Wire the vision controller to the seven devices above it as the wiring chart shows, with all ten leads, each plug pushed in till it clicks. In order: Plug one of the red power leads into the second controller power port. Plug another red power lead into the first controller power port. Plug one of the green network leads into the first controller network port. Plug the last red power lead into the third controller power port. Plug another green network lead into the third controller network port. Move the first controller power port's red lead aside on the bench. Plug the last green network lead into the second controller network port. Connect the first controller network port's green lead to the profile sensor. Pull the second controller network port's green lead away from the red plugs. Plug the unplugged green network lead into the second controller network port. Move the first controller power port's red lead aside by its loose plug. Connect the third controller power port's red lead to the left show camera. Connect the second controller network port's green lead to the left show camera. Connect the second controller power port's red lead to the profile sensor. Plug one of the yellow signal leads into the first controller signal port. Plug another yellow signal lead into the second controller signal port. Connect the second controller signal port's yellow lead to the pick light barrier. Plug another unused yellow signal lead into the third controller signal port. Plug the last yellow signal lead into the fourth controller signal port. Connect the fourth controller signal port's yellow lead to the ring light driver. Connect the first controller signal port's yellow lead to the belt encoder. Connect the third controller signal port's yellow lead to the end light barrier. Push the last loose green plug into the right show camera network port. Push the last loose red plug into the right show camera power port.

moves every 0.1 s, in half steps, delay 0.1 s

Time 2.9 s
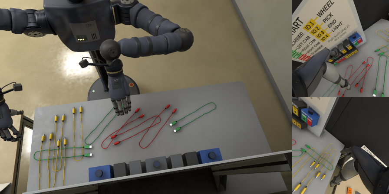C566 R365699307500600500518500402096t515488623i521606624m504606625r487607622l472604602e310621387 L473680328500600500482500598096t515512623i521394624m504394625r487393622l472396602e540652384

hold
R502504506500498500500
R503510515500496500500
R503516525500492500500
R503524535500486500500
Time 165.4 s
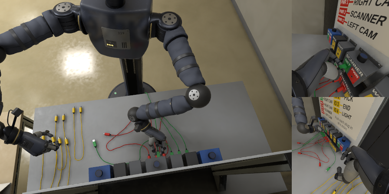C566 R405703293533588534572500430014t517526606i518568607m506543574r490540566l478540559e350651366 L517735281503562421400506501002t514464623i516440625m507455563r490457556l478459551e552663324

hold
R499506491 L499500478
L501502492
R500504490 L502502496
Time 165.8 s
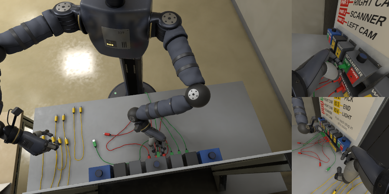C566 R404703293533588533572500430014t517526606i518568607m506543574r490540566l478540559e350651366 L517735281502561421400505501002t513464623i515439625m507455563r490457556l478458551e552663324

R501502494 L502500496
L501500494
hold
Lt504470486i506531485
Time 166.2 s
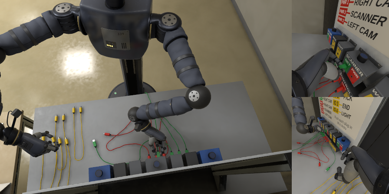C566 R404704292533588534572500430014t517526606i518568607m506543574r490540566l478540559e350651366 L517735281502561421400505501002t514464623i516439625m507455563r490457556l478458551e552663324

R492502503 Lt502485494i503516494
R479502513500502500500 Lt500501500i500499500
R462500526500506500500 Lt500501500i500498500
R446500537500512500500 Lt500502500i500497500
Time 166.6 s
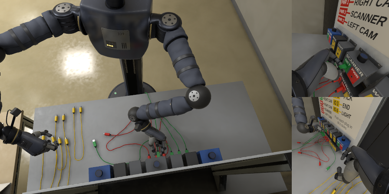C566 R402704294533588533571500430014t517526606i518568607m506543574r490540566l478540559e349651368 L517735281502561421400505501004t514465623i516439625m507455563r490457556l478458551e552663324

R433500547500516500500e459494570 Lt501503500i500497500
R425500557500518500500e459492582 L501500502t501507500i500494500m500501503r500501502l501501502
R420500561500520500500 Lm500501506r500501504l500501503
R420500561500520500500 Lt500505501i499498501m500500507r500503505l501502506
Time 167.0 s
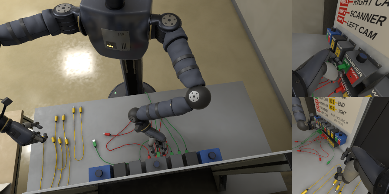C566 R386704305537589528561500421014t517526606i518568607m506543574r490540566l478540559e338651388 L517735280502560420400505502012t515471623i515433625m507456564r490458557l478459552e553663324

R429500555502516499500 L502492506m500500506r500501506l500501503
R437500546502512499500 L502482516i500501500m500500502
R457500529501508502500 L501472524503498500500m500500502r500499503l500500502
R484500512 L501466532508494501500m500500502r500500502
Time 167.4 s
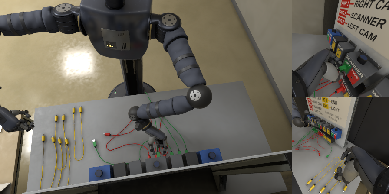C566 R372704315540588524552500415014t517526606i518568607m506543574r490540566l478540559e334652401 L517733282502560420400505502016t514475624i515431626m507456571r490460563l478460556e554662324

L500464530517490503500r500500502e506470501
L499470523524488502500m499500502l500500502e498456497
Re500498497 L497476520528486504500e490452497
L494478522529484506500m500500502l501500501e492454499
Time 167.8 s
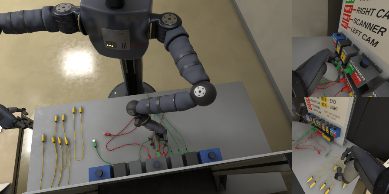C566 R370704317540589524551500414014t517526606i518568607m506543574r490540566l478540559e334652403 L518726289506569428400504496016t514475624i515432625m506457573r490459565l478460558e555655324

L493480525529484506500m500500501l501501501e490456500
L492484526529486506500e490460500
L490488527528486507500e487464499
L487494529526486508500e484468499
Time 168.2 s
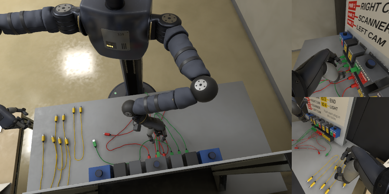C566 R370704317540588524551500414014t517526606i518568607m506543574r490540566l478540559e334652403 L516722296510585448401501484016t514475624i515432625m506457574r490459566l479461560e552644324

L489498523519490506500e490478500
L494498509510496503500
hold
L502500499
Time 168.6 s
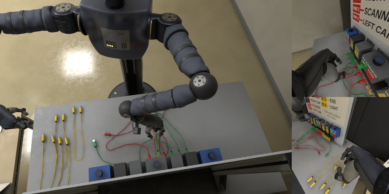C566 R370704317540588524551500414014t517526606i518568607m506543574r490540566l478540559e334652403 L514722300509591459402500478016t514475624i515432625m506457574r490459566l479461560e551641324

hold
hold
B500500502
B500500511
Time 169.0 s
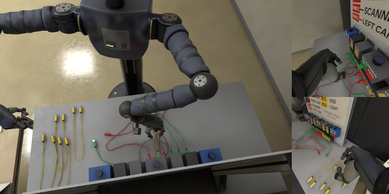C566 R370704317540588524551500414014t517526606i518568607m506543574r490540566l478540559e334652403 L514722300509591459402500478016t514475624i515432625m506457574r490459566l479461560e551641324

B500500528
R504500499 L504500499 B500500545
R508500497500498500500 L507502500 B500500557
R508498497 B500500560
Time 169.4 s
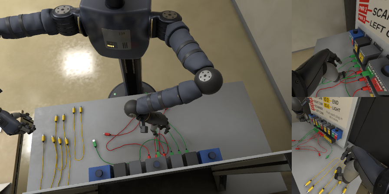C566 R378704309538588527557500418014t517526606i518568607m506543574r490540566l478540559e336652392 L523721303513591459404500471016t514475624i515432625m506457574r490459566l479461560e559641331

L503500500500498500500 B500500557
B500500546
B500500531
R494500502 B500500513
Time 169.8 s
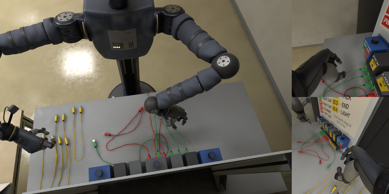C566 R401704294533588533571500430014t517526606i518568607m506543574r490540566l478540559e344652369 L545722314520591463411500454016t514475624i515432625m506457574r490459566l479461560e574641346

R494502502 L494500499500502500500
hold
R498500501
hold
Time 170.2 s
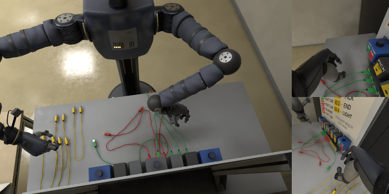C566 R403704293532588534573500431014t517526606i518568607m506543574r490540566l478540559e345652366 L546722315520591463412500453016t514475624i515432625m506457574r490459566l479461560e575641349

hold
hold
hold
hold
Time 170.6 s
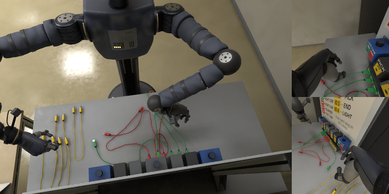C566 R403704293532588534573500431014t517526606i518568607m506543574r490540566l478540559e345652366 L547722315520591463412500453016t514475624i515432625m506457574r490459566l479461560e575641349

Lt501501500i500498500
Lt500509502i499489502
Lt500522502i499476502
Lt500531499i500471499
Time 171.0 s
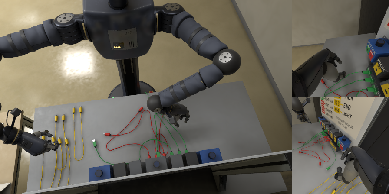C566 R403704293532588534573500431014t517526606i518568607m506543574r490540566l478540559e345652366 L547722315520591463412500453025t515480626i515424627m506457574r490459566l479461560e575641349

Lt501528497i501476496
hold
hold
hold
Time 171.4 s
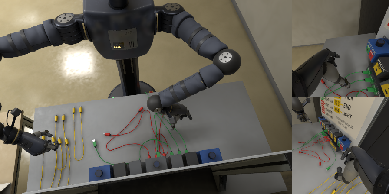C566 R403704293532588534573500431014t517526606i518568607m506543574r490540566l478540559e345652366 L547722315520591463412500453068t515510624i515398625m506457574r490459566l479461560e575641349

hold
hold
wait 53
L487508517502490499500t500488501i500506501
L474518532504478499500t500484500i500512501
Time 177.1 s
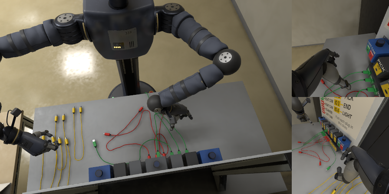C566 R403704293532588534573500431014t517526606i518568607m506543574r490540566l478540559e345652366 L546722316521591463412500452070t515512623i515396624m506457574r490459566l479461560e574642348

L471520531506470498500t499485497i499512500e466518478
L474516526506464498500t500489492e462504478
L478514524506462498500t501487484i500509488e467506482
L481514521509462499500t501490486i501512482e478520487
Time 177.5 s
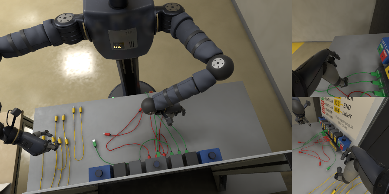C566 R403704293532588534573500431014t517526606i518568607m506543574r490540566l478540559e345652366 L541726323530591473426504432043t516492618i515411625m506457574r490459566l479461560e567645343

L482514523507464500500t500489491i501510485e486526491
L482516523507464500500t500490497i501509493e487522492
L481516521507462500500t501488499i501510498
L481514519506462498500t501493500
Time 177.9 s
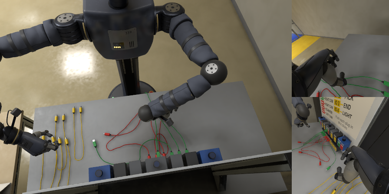C566 R403704293532588534573500431014t517526606i518568607m506543574r490540566l478540559e345652366 L537729328536592486445508417024t516479607i516424608m506457574r490459566l479461560e564649342

L483514520506462498500t500499499i501504498m500500499r500500499l500500499
L482516523507462500500t499506500i500503500m500499500r500500501l501500500
L484516522507464500500t500501500i500503501m500500501l501500500
L484516522506464498500t500498500i500503501m500500501r500500501
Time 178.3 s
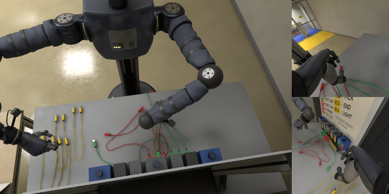C566 R403704293532588534573500431014t517526606i518568607m506543574r490540566l478540559e345652366 L532733333539592503476514404016t516476606i517433607m506456574r490460566l479461559e564656341

L484516522504462499500t501496500e504516502
L483516520504462499500t501497499i501504499m500500499r500500499
L483516520506462498500t501490496i502511495m500500497r500500497l500500498
L485518521506462498500t500499499i500502499m500499500r500500499l499500500
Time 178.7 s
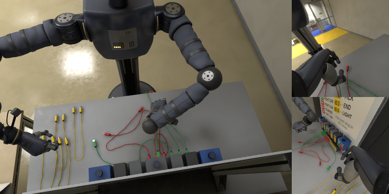C566 R403704293532588534573500431014t517526606i518568607m506543574r490540566l478540559e345652366 L529736339537591518504518402010t518472606i518437607m506457574r490460566l479461559e565661342

L487516522506462498500t500501501i499496501m500500501r500500501l500500501
L487516522504464499500i499494503
L485516523503464498500
L485518523503462498500
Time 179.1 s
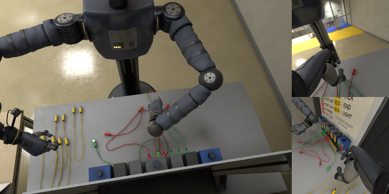C566 R403704293532588534573500431014t517526606i518568607m506543574r490540566l478540559e345652366 L526739343533590530529521407009t518470606i518436607m506456574r490460566l479461560e568664344

L485518523503462498500
L487518522503462498500
L487518522503462498500
L488518524502462496500
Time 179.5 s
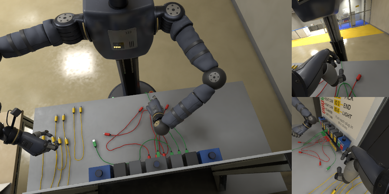C566 R403704293532588534573500431014t517526606i518568607m506543574r490540566l478540559e345652366 L521744349523588542558522421010t518471606i518436608m506457574r490460566l479461560e576670349

L487518527500462497500
L487518527500462497500e534506527
L489518525499462496500e536500528
L489520525498462494500
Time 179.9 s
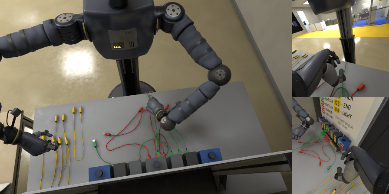C566 R403704293532588534573500431014t517526606i518568607m506543574r490540566l478540559e345652366 L518748355513587548579521442010t518471606i518436608m506457574r490460566l479461560e583671355

L489520525498462494500
L489520525498462494500
L490520527497464492500
L490520527499464491500e528494529
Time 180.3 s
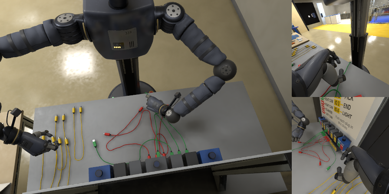C566 R403704293532588534573500431014t517526606i518568607m506543574r490540566l478540559e345652366 L515752360504587549592516463010t518471606i518436608m506457574r490460566l479461560e589673361

L489520525497462490500
L489520525497464490500
L488522528497464490500
L488526528499464488500
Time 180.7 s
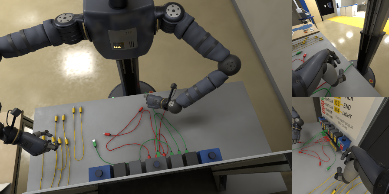C566 R403704293532588534573500431014t517526606i518568607m506543574r490540566l478540559e345652366 L512757367497588548600507493010t518471606i518436608m506457574r490460566l479461560e596672368

L488536528500470490500
L490546527500478493500e501526512
L492542516e498538514
L498534507
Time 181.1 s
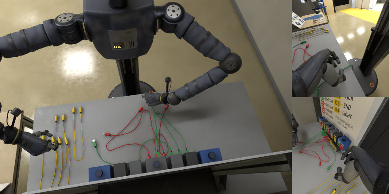C566 R403704293532588534573500431014t517526606i518568607m506543574r490540566l478540559e345652366 L510766373494588547599500514010t518471606i518436608m506457574r490460566l479461560e596677371

L500518500
L500506500
hold
hold
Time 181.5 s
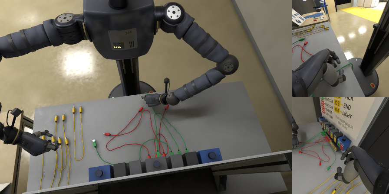C566 R403704293532588534573500431014t517526606i518568607m506543574r490540566l478540559e345652366 L510769373494588547599500514010t518471606i518436608m506457574r490460566l479461560e596679371

L489510513500494500500
L482524523500490500500
L485532523500492500500
L491534511499494498500
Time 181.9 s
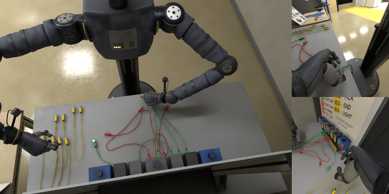C566 R403704293532588534573500431014t517526606i518568607m506543574r490540566l478540559e345652366 L507772376492588547599500517010t518471606i518436608m506457574r490460566l479461560e595680371

L496530505
L498522501
L502512499
hold
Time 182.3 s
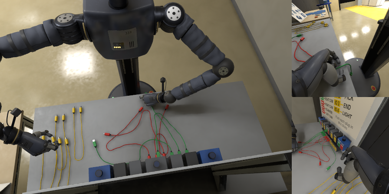C566 R403704293532588534573500431014t517526606i518568607m506543574r490540566l478540559e345652366 L506778377491588546598499520010t518471606i518436608m506457574r490460566l479461560e593685371

hold
Lt500496500i500504500
Lt500495500i501505500
Li501505500
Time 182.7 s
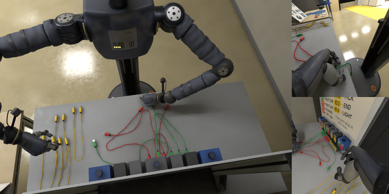C566 R403704293532588534573500431014t517526606i518568607m506543574r490540566l478540559e345652366 L506778377491588546598500520005t518468606i518439608m506457574r490460566l479461560e593685371

Li501505500
Lt500499500i500505500
Lt500498500i500505500
Lt500497500i500505499
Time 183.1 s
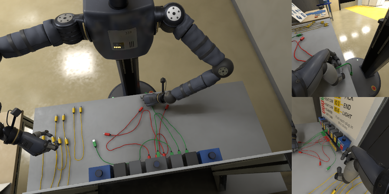C566 R403704293532588534573500431014t517526606i518568607m506543574r490540566l478540559e345652366 L506778377491588546598499520000t518465606i519445608m506457574r490460566l479461560e593685371

Lt500497500i501505499
Lt500497500i501505499
Lt500497500i501505499
Lt500496500i501505498
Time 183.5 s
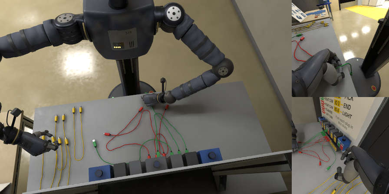C566 R403704293532588534573500431014t517526606i518568607m506543574r490540566l478540559e345652366 L506778377491588546598499520000t518463607i519448609m506457574r490460566l479461560e593685371

Lt500498499i500503498
Lt500496497i500505496m500500498r500500498l500500498
Lm500500497r500500497
L498498501i501505497m500500497r500500497l501500497
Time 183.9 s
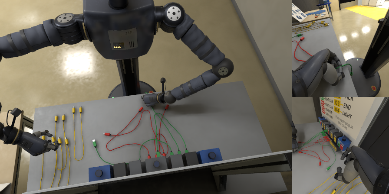C566 R403704293532588534573500431014t517526606i518568607m506543574r490540566l478540559e345652366 L506778377491588546598499520000t518463606i519448608m506457572r490460565l479461558e593685371

L498492501m500500497r500500497
L500484500t500496498m500500497r500500497l501500497
L502474499m500500497r500500497
L503466498t500495498m500500497r500500497l500500498
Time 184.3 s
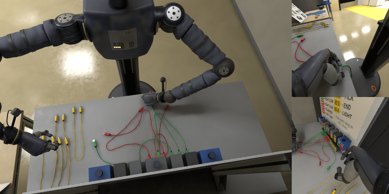C566 R403704293532588534573500431014t517526606i518568607m506543574r490540566l478540559e345652366 L506776377491588546598500520000t518463606i519449608m506456569r490460561l479461556e593684371

L505456496i501505497m500500497r500499497l500499498
L506452495m500500497e519474513
L505470496r500499498l500499498e513490515
L502490499m500499498e504498505
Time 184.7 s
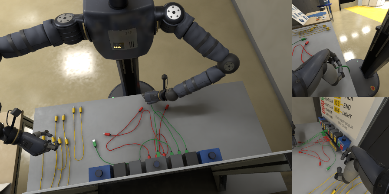C566 R403704293532588534573500431014t517526606i518568607m506543574r490540566l478540559e345652366 L507767376491589546598500520000t518463606i519449608m506456565r490459558l479460553e597678372

Li501506497m500499498r499499498
L498500501t500494498l500499499
Lr500499499
Li501506496r500498499
